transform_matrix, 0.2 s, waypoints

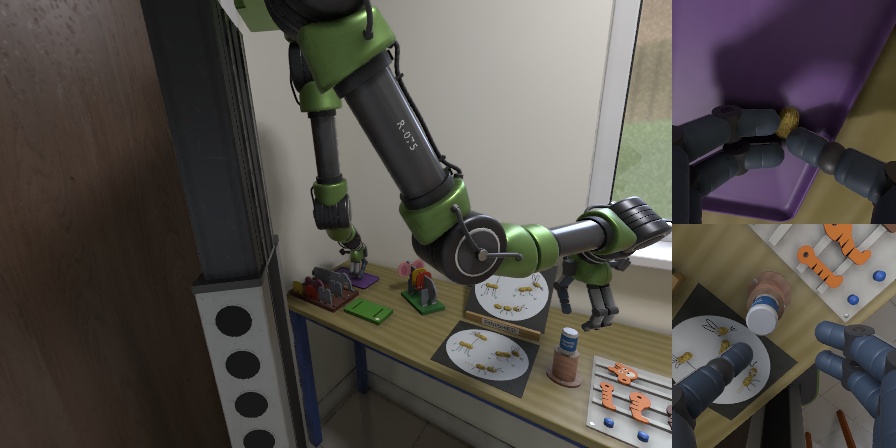R 583 -58 963, 0 0 -100, 5 -100 0, 43, tips 0 -31 146, 12 30 147, -12 30 147. L 188 605 786, 3 3 -100, 56 83 4, 2, tips 0 10 130, 12 -11 131, -12 -6 130. Base. Camera 61 -604 1381, 3 96 -27, 99 -6 -9
right matrix: 0.999 0.053 -0.001 0.583 0.053 -0.999 -0.001 -0.058 -0.001 0.001 -1.000 0.963; gripper: 0.043; thumb: 0.000 -0.031 0.146; index: 0.012 0.030 0.147; middle: -0.012 0.030 0.147
left matrix: -0.827 0.561 0.029 0.188 0.562 0.827 0.026 0.605 -0.009 0.038 -0.999 0.786; gripper: 0.002; thumb: 0.000 0.010 0.130; index: 0.012 -0.011 0.131; middle: -0.012 -0.006 0.130
base: 0.000 0.000 0.000

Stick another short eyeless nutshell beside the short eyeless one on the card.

right gripper: 0.044; middle: -0.012 0.030 0.146
left matrix: -0.827 0.561 0.029 0.188 0.562 0.827 0.026 0.605 -0.009 0.038 -0.999 0.789; gripper: 0.000; thumb: 0.000 0.007 0.128; index: 0.012 -0.007 0.129
